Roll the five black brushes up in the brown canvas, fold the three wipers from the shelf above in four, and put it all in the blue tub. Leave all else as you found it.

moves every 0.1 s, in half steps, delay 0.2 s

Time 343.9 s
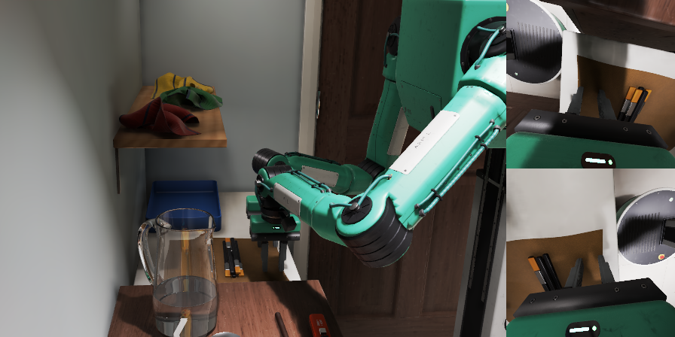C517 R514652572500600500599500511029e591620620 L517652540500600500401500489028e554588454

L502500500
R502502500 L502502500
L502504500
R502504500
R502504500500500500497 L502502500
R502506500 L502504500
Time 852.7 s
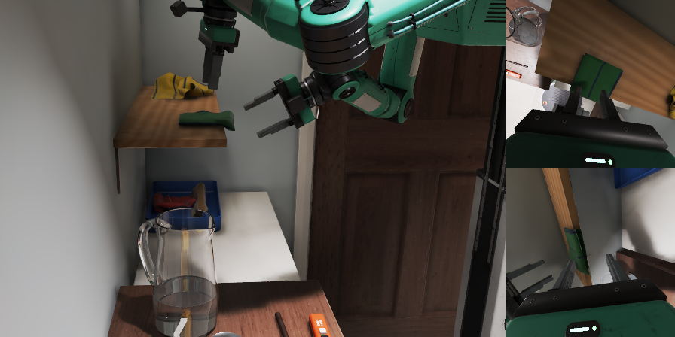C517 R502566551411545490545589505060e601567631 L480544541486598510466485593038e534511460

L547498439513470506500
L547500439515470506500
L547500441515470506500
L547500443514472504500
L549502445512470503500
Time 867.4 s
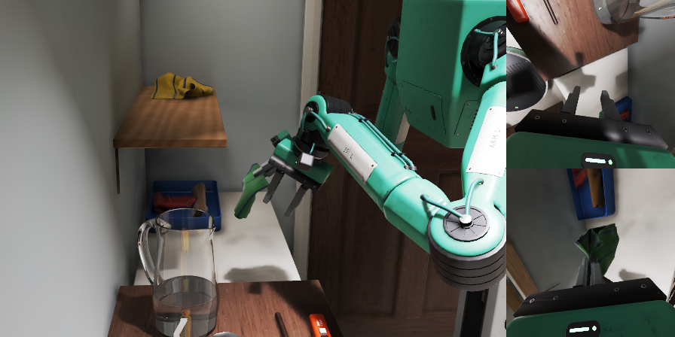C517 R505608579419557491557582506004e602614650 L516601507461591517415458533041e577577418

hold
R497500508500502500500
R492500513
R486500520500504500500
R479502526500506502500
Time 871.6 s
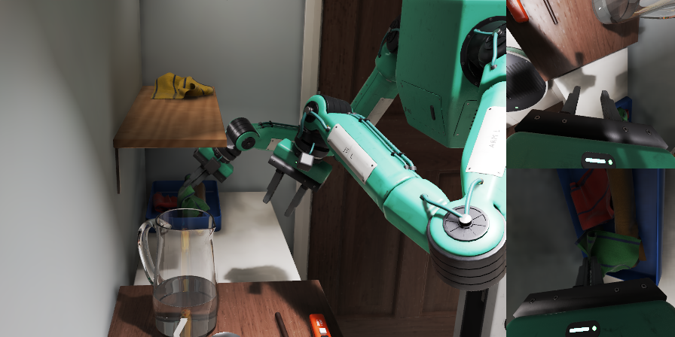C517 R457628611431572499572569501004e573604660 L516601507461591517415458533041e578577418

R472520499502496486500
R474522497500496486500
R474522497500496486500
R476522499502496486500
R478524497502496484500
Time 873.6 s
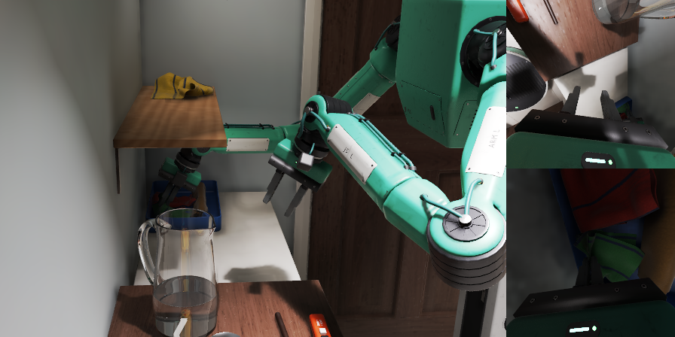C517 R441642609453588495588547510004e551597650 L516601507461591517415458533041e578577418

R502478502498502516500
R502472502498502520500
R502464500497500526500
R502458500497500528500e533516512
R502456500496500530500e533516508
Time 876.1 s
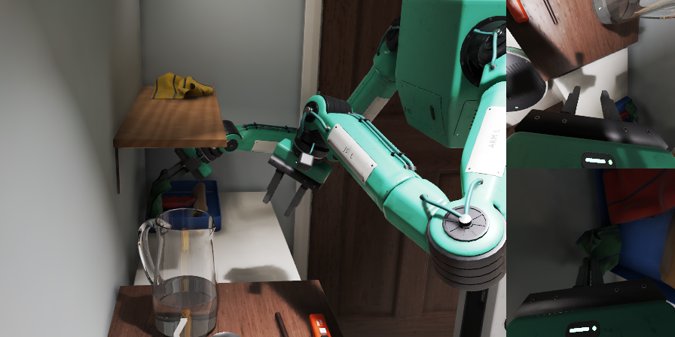C517 R441624609420559492559581506004e567602657 L516601507461591517415458533041e578577418

R520516500
R524518503500500498500
R524520503500498496500
R524520503500498496500
R524522503501500494500
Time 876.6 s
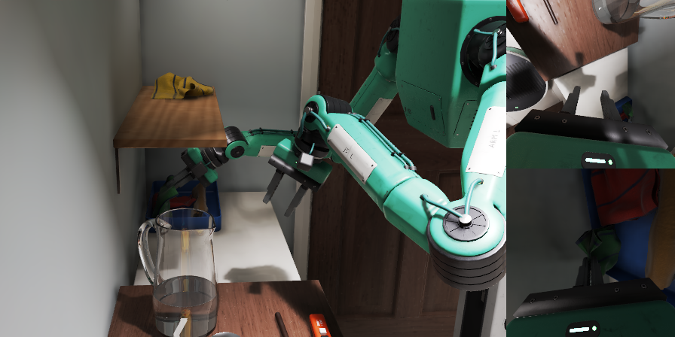C517 R446629610420560492559580506004e571604658 L516601507461591517415458533041e578577418

R526522503501500492500
R526518503501500492500
R526518503501500490500
R526520503501500488500
R524518503501500490500
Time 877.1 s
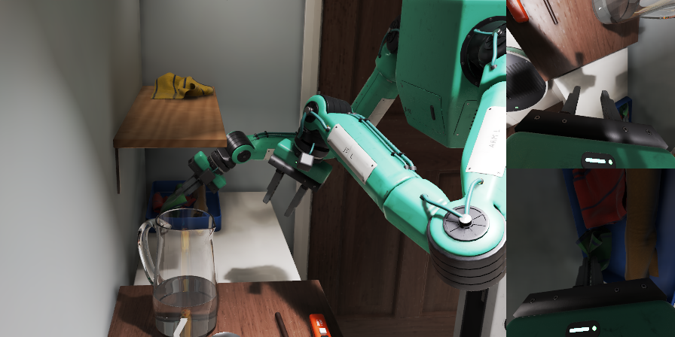C517 R452635610424565492565576507004e575604660 L516601507461591517415458533041e578577418

R524516503501500490500
R520512502501500492500
R514508502501500494500
R510504499501500494500
hold
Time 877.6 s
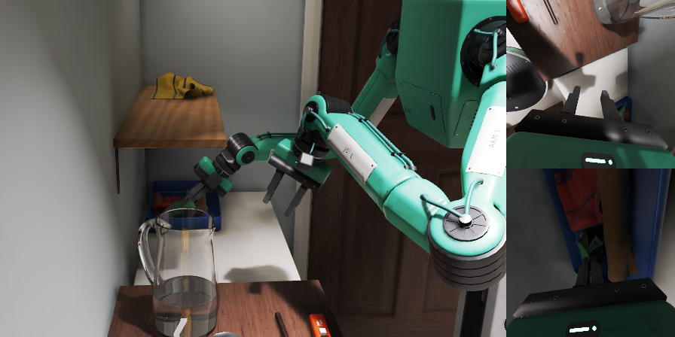C517 R458639611431572493571570508004e577604662 L516601507461591517415458533041e578577418

R504498500
hold
hold
hold
hold
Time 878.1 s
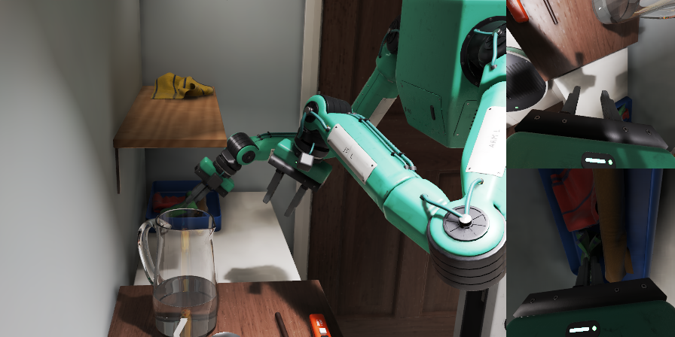C517 R459640611432573493573568508004e577604662 L516601507461591517415458533041e578577418

hold
R500498500500500500510
R500498500500500500505
R500498500
R500496500500500500505
R498496500500500502512
R498496500
R498496500
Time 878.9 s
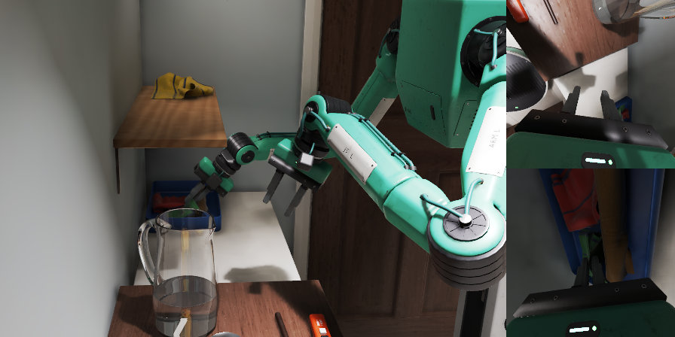C517 R458640611432573493573568508013e576604662 L516601507461591517415458533041e578577418

R498496500
R498496500
R502494500
R506490501500500500503
R512486501e504504498
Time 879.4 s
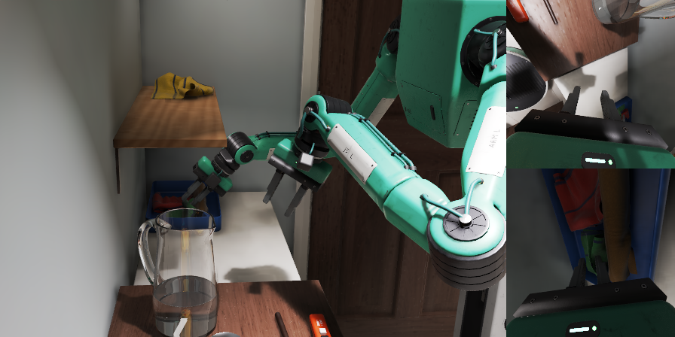C517 R457639611432573493572569508019e575604662 L516601507461591517415458533041e578577418

R516484500500500500504
R518480500
R520476502
R522476503
R522476503500500502500
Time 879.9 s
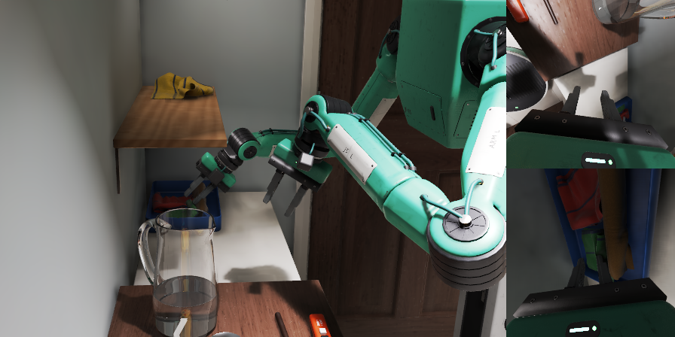C517 R460636611432573493572569508023e577604663 L516601507461591517415458533041e577577418

R520478502
R516482502500500502500
R512488501
R508492501
hold
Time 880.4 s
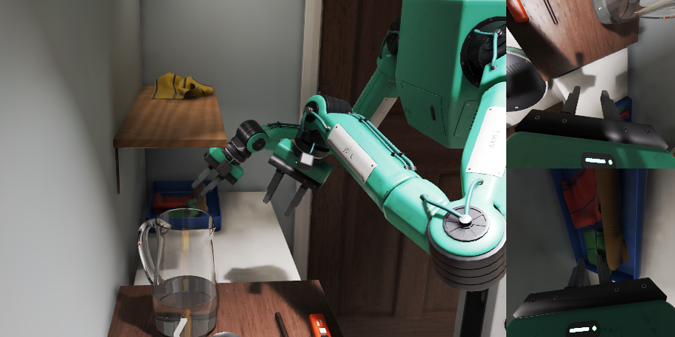C517 R465630612431572493572569508023e581603666 L516601507461591517415458533041e577577418

hold
hold
R498500498500500498506
R496504498501500494512
R494508497501500492500
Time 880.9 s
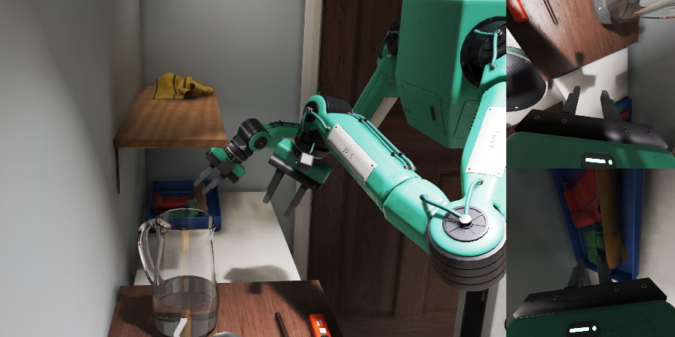C517 R466629612431572493572569508023e581603667 L516601507461591517415458533041e577578418

R490510497501500488505
R486514496502500484500
R487516494500500482500
R488514497500502484500
R490512497502502486500
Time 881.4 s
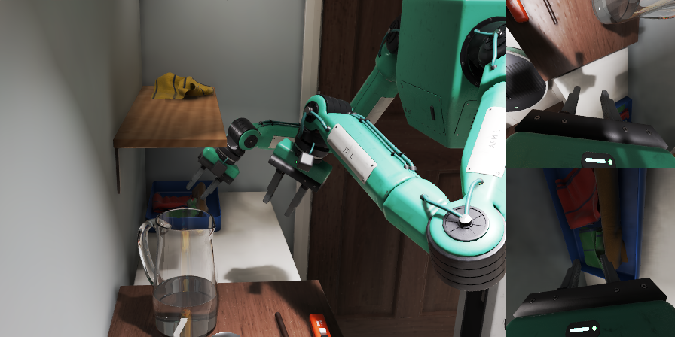C517 R463633611440579494579561509040e575602664 L516601507461591517415458533041e577578418

R492508497501500490500
R494504497501500492500
hold
hold
hold
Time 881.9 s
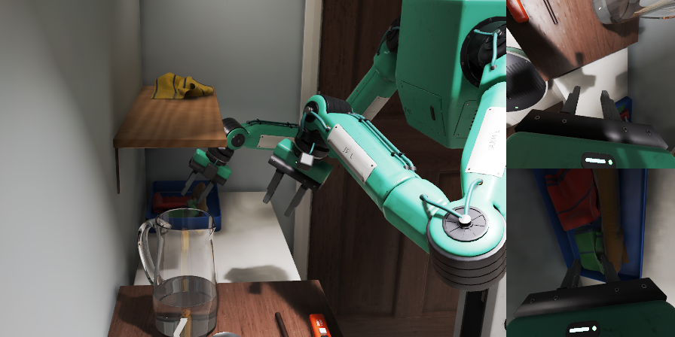C517 R460636610448586495585552508040e568601661 L516601507461591517415458533041e577577418

R502502500500498500497
R502506498
R500510498500500500496
R498512498
R498516498500500500496
R496516498
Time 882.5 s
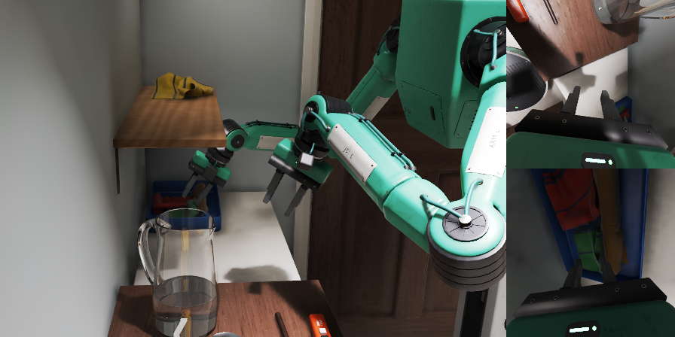C517 R460637610449586494585552509034e568601660 L516601507461591517415458533041e577577418

R496516498500500500496
R496514498
R498510498500500500496
R500508500
R500506500500500500496
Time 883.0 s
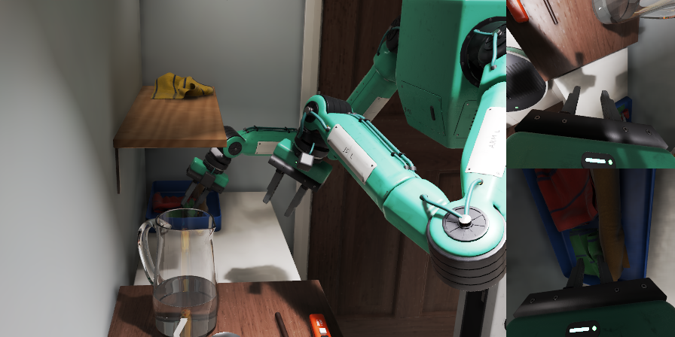C517 R459642609449586494585551509026e567602659 L516601507461591517415458533041e577577418

R502506500
R502504500500500500496
R502504500
R502502500500500502496
R502500500
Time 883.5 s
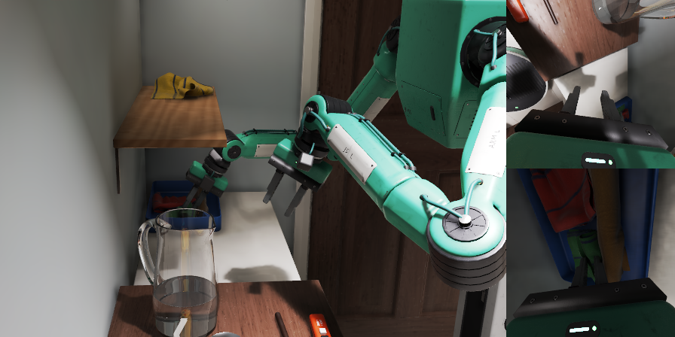C517 R458644609449586495585551509014e567602658 L516601507461591517415458533041e577577418

R502500500500500500497
hold
R502498500500500500497
hold
hold
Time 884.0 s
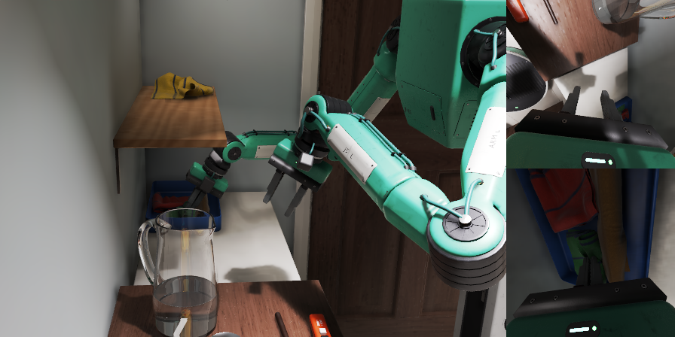C517 R458645609449586494585552509002e568602658 L516601507461591517415458533041e577577418

R502498500500500500505
hold
hold
hold
hold
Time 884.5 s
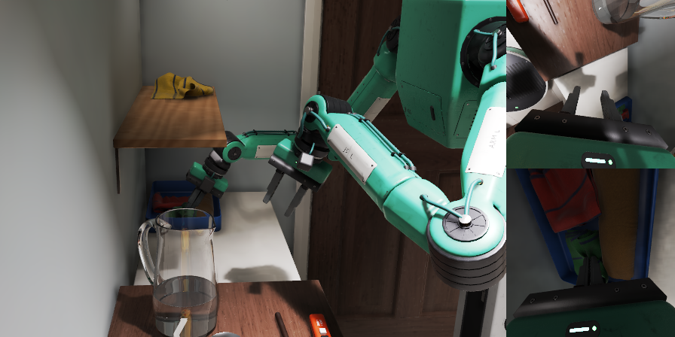C517 R458645609449586494585551509002e568602658 L516601507461591517415458533041e577577418

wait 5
R504494500500500498510
R504492500500500496513
R504490500500498496500
R506490501500498496506
R506488501501500494500
R504488498501500492507
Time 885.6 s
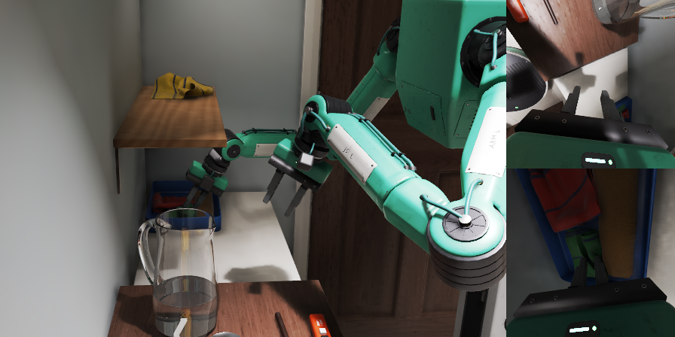C517 R459644609451587494586549510015e567602658 L516601507461591517415458533041e577577418

R502490498501500492500
R500494500501500494506
R498496500501500494500
R496496500501500494506
R496496500501500494500
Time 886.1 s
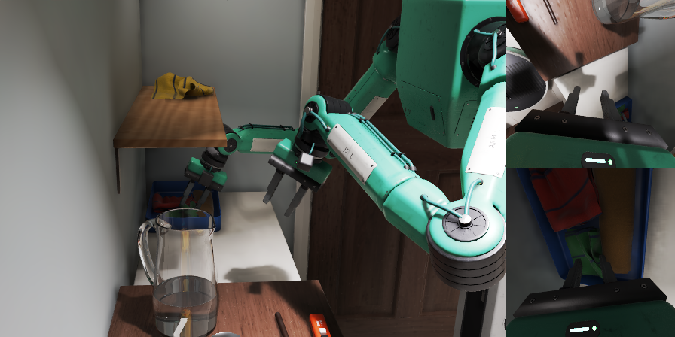C517 R459642609457590495589544510034e564600658 L516601507461591517415458533041e577577418

R498496500500500496500
R500496500500500496500
R500496500500500496500
hold
R500498500500500498500
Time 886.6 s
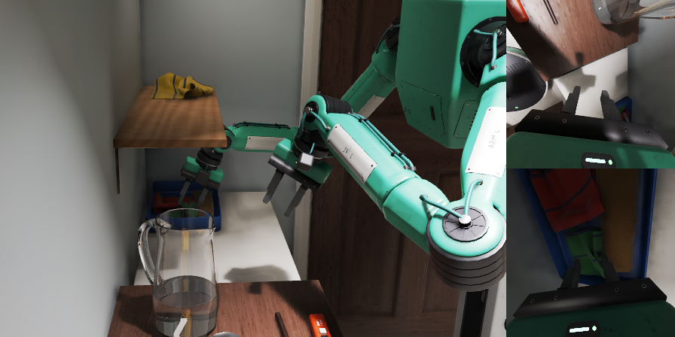C517 R458641609461592496591539510040e561599657 L516601507461591517415458533041e577578418

hold
hold
hold
R502498502500500496503
R500500502501500492505
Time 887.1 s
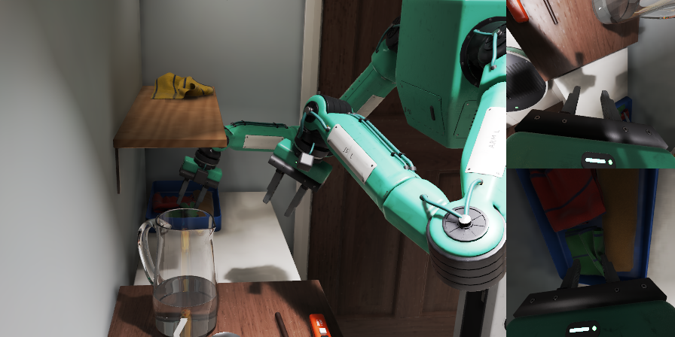C517 R458641609463593496592537510040e560599656 L516601507461591517415458533041e577577418

R498500502501502490500
R500502502502502486500
R500502502502500480500
R500502502503500478500
R500502504503500476500
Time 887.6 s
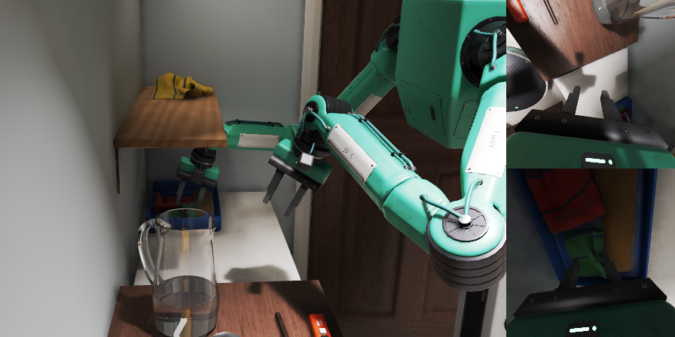C517 R457642609470595497595530510045e556598654 L516601507461591517415458533041e578577418

R500502504503500476500
R500502502503500476500
R502502500503500478497
R502502500503502478500
R504502500502500480496
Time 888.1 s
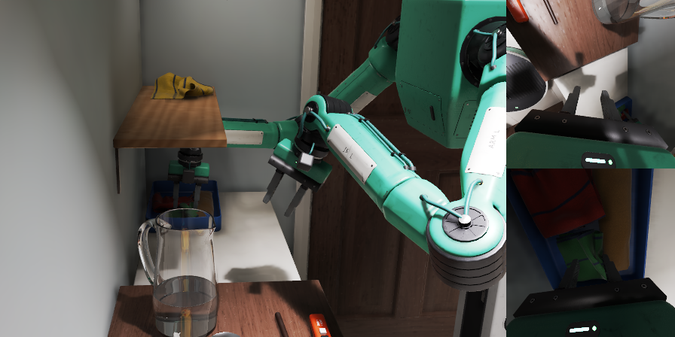C517 R457643610492600499599508511045e546593649 L516601507461591517415458533041e577577418

R504500500502500484496
R506500501501500488496
R506500501501500494496
R508500501500500498496
R508498501500500500496
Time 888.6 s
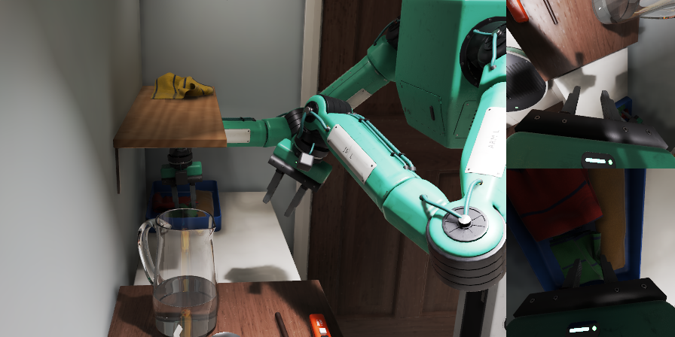C517 R457644610510600501599490510036e539589643 L516601507461591517415458533041e578577418

R508498503500500502496
R508498501500500504496
R508498501500500504496
R508496501500500504496
R506496501500500504496
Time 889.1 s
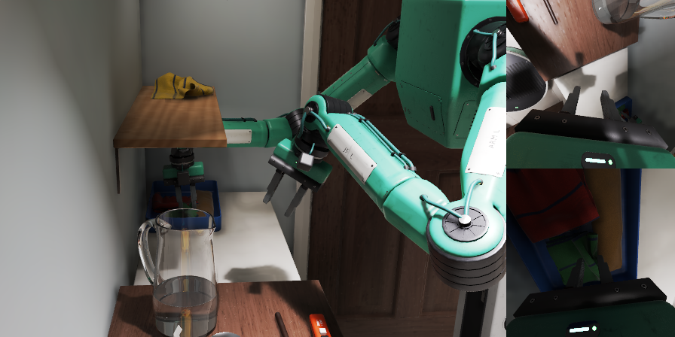C517 R459644610509600501599491510026e541590644 L516601507461591517415458533041e578577418

R506498501500500504496
R506498501500500502496
R506498501500500502496
hold
hold
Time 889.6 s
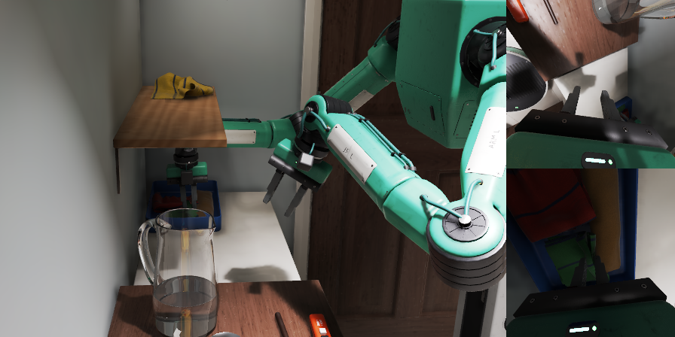C517 R460644610506600501599494510016e543592646 L516601507461591517415458533041e578577418

hold
R500498500500500502500
R500500500
R500500502500500504500
R500502500499500506496
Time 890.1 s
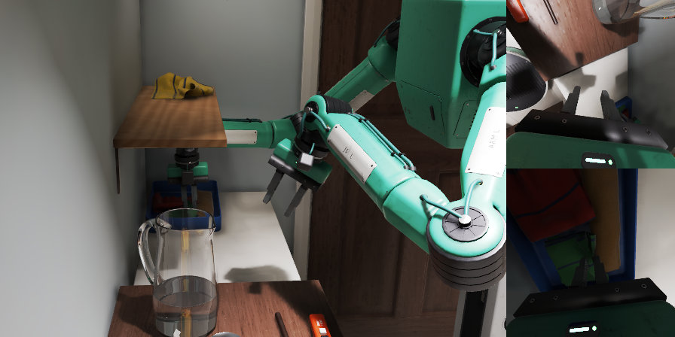C517 R460644610505600501599495511014e543592647 L516601507461591517415458533041e578577418

R500502500
R500502500500500504500
R498502500498500504500
R500500502498500504497
R502498500500500502500
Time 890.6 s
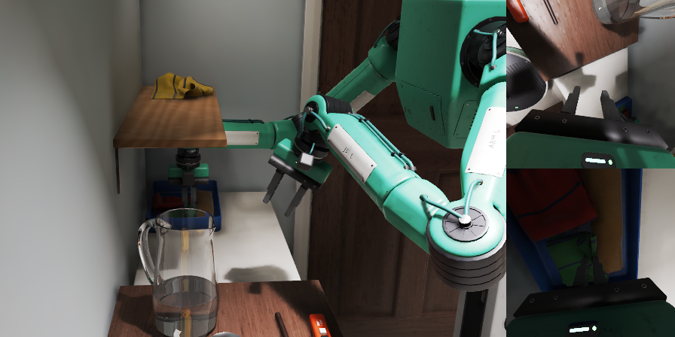C517 R459645610501600500599499511010e545593647 L516601507461591517415458533041e578577418

hold
hold
R502498500500500500497
hold
R502500500
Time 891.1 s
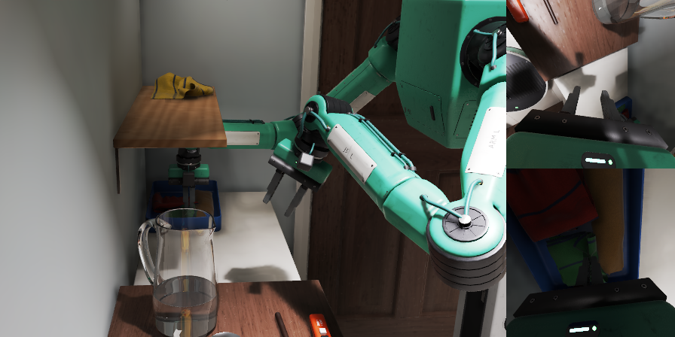C517 R459645610500600500599500511002e545593648 L516601507461591517415458533041e578577418

hold
hold
R500498500500500500505
hold
hold
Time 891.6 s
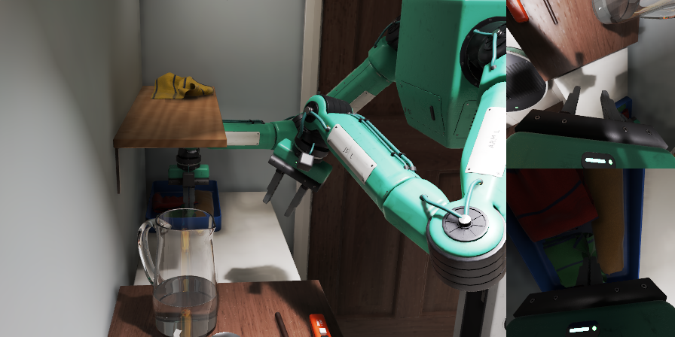C517 R459645610500600500599500510003e545593648 L516601507461591517415458533041e578577418

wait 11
R502498500500500504500
R502496500499500508500
R500494500499500512500e516510502
R498494500498500516500
R500494500500500520500
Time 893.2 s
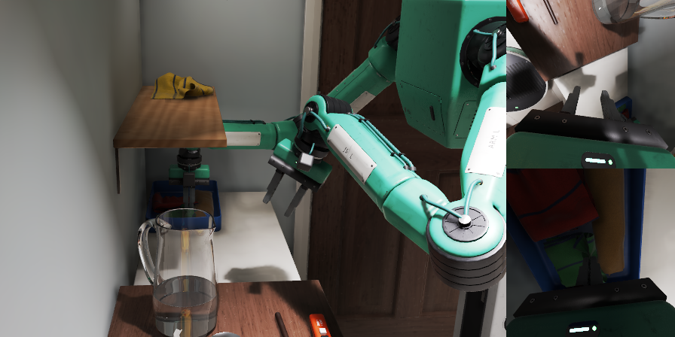C517 R459645610497600499599503511003e546594648 L516601507461591517415458533041e578577418

R498492500499500524500
R498490500497500524500
R498488500497500524500
R496488500497500524500
R496488500497500524500
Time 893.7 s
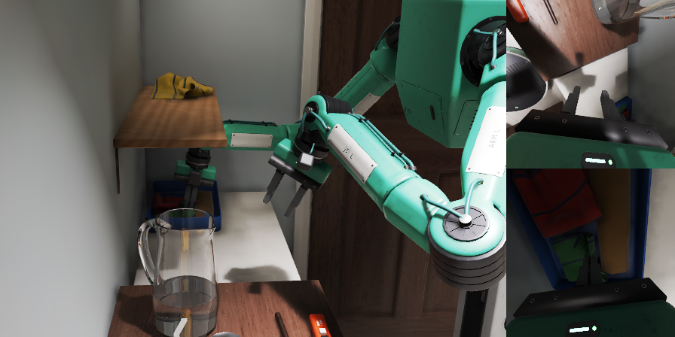C517 R458644610478598498597522510003e554597652 L516601507461591517415458533041e578577418

R494488499497500526500
R496488500497500526500
R496488500497500522500
R496490502498500518500
R498492500501500512500
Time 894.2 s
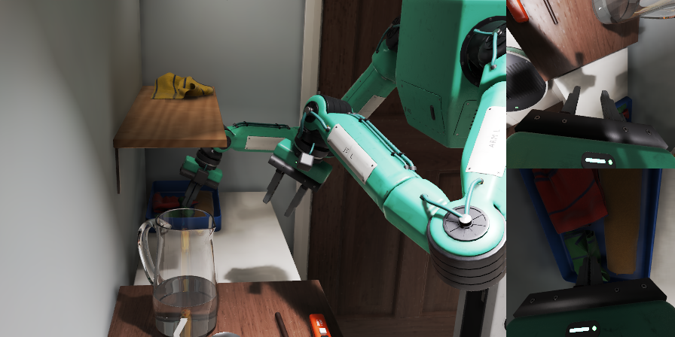C517 R457641610457590495590544509003e562600657 L516601507461591517415458533041e578577418

R500494500499500508500
R500496498499500506500
hold
R502498500
hold
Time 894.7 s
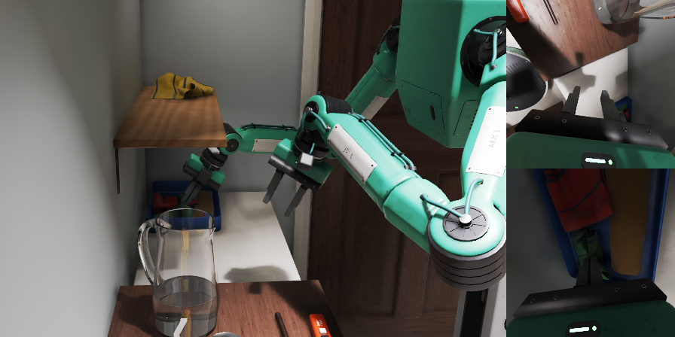C517 R456639610447585495584553509003e566601659 L516601507461591517415458533041e578577418

hold
R500498500500500502500
R496498500500500504500
R494498499499500506500
R492496501499500510500
R490496501499500512500
R488496501498498514500
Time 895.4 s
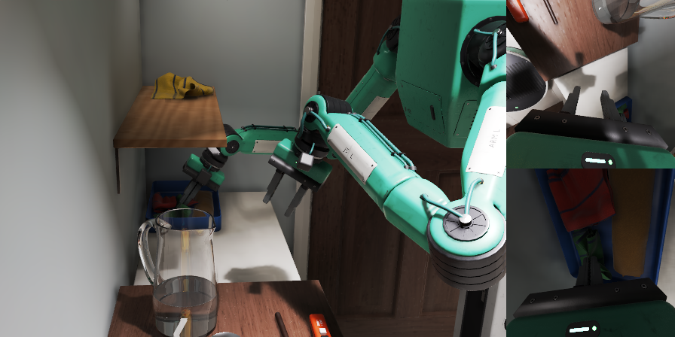C517 R455639610445583494583555509003e566601659 L516601507461591517415458533041e578577418

R488498499498498514500
R490498501499500512500
R494496499499500508500
R496496500499500506500
hold
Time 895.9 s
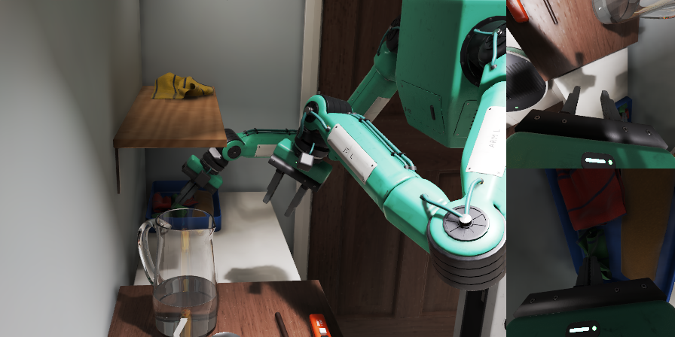C517 R451639610436576493576565508003e568602659 L516601507461591517415458533041e578577418

hold
hold
R504500500
R506500501
R508502501
R510504501
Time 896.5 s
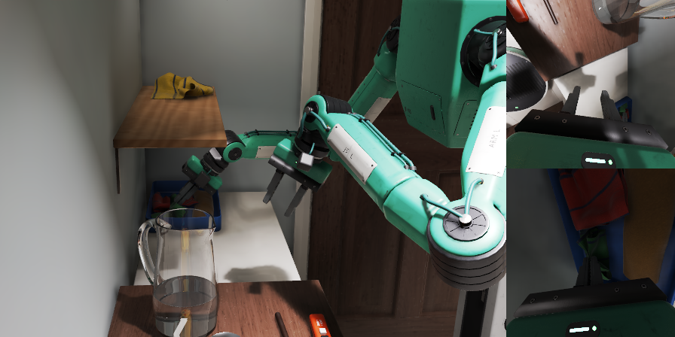C517 R451639610434575493574566508003e569603658 L516601507461591517415458533041e578577418

R514506502
R516508502500502500500
R516510502
R516510502500500498500
R514510502501500494500
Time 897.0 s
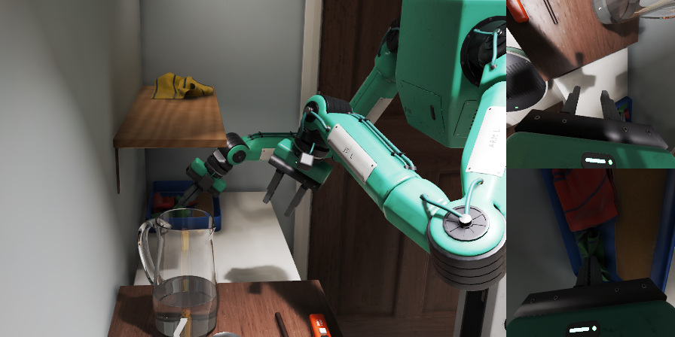C517 R454641610434575493574566507003e572603659 L516601507461591517415458533041e578577418

R514510502501500492500
R512508501501500490500
R510508501501500492500
R508506501501500494500
R506504501501500494500
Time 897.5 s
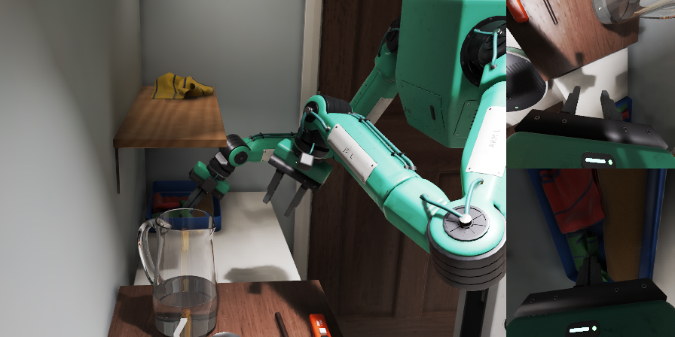C517 R457644611439579494578561508003e572603660 L516601507461591517415458533041e578577418

hold
hold
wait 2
R504496498500500502500
R506494499500500504500
R508494501500500504500
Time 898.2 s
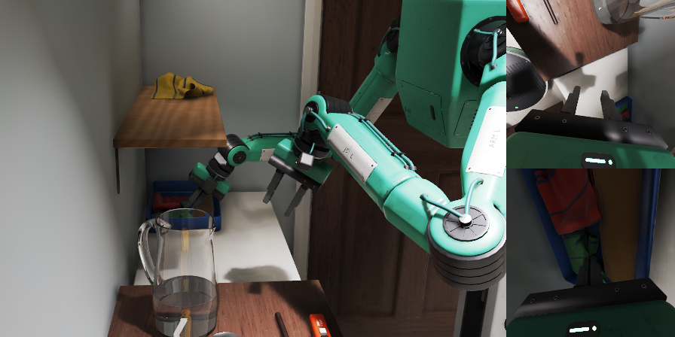C517 R458645611442581494580559508003e571603660 L516601507461591517415458533041e578577418

R508494501499500506500
R510494501499500506500
R508492501499500506500
R506494501
R506496501500498504500
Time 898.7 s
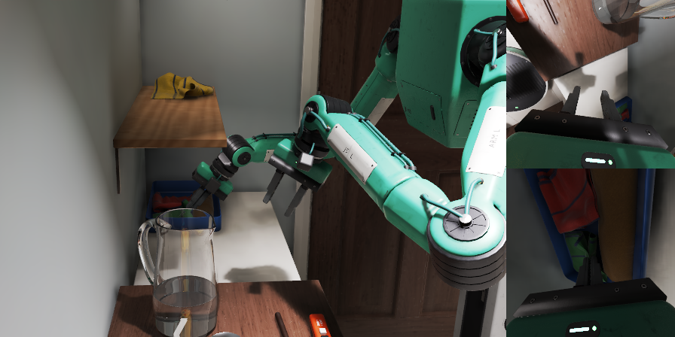C517 R460644611438578494578562508003e574604661 L516601507461591517415458533041e578577418

R506496501
R504496500
hold
hold
hold
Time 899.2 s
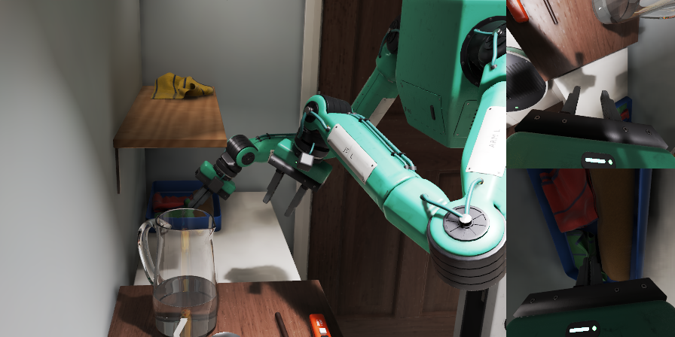C517 R461643611436577493576564508003e576604662 L516601507461591517415458533041e578577418

R500498500500502500510
R500496500500502500507
hold
R500496500500500500503
R498496500
R498494500500500500503
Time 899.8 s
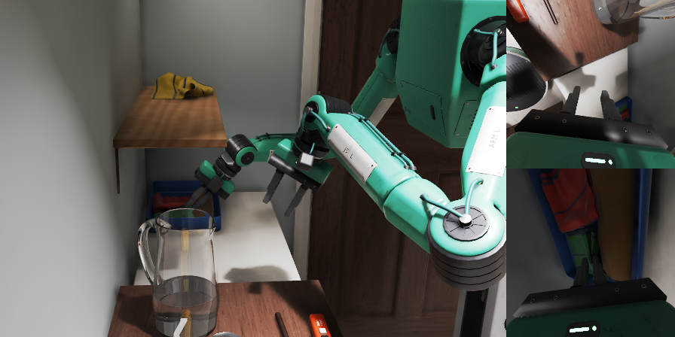C517 R460643611436577493576564508009e576604662 L516601507461591517415458533041e578577418

R500492500
R504490500502500502500
R506488501
R510484501500500502504e506504499
R514480502
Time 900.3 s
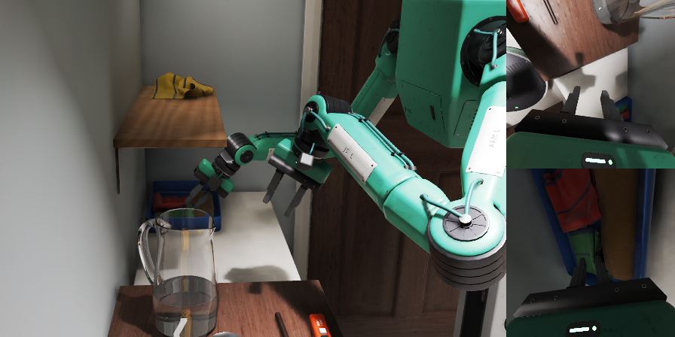C517 R460642611436576494576564508018e575603662 L516601507461591517415458533041e578577418

R518478500500500502500
R516474502
R518474502500500502500
R516476500500500502500
R512480499500500502503
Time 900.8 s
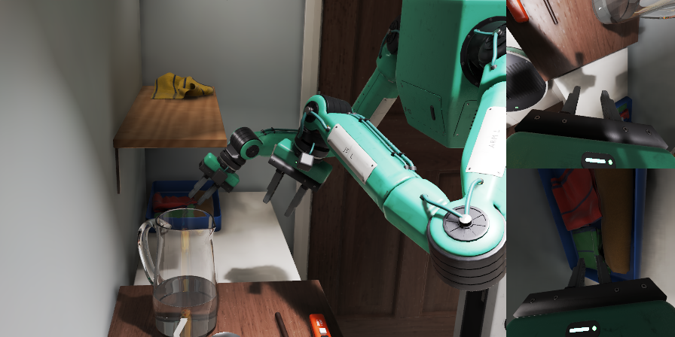C517 R463636611435575494575566508022e578604663 L516601507461591517415458533041e578577418

R510484501500500502500
R508488501
hold
hold
hold
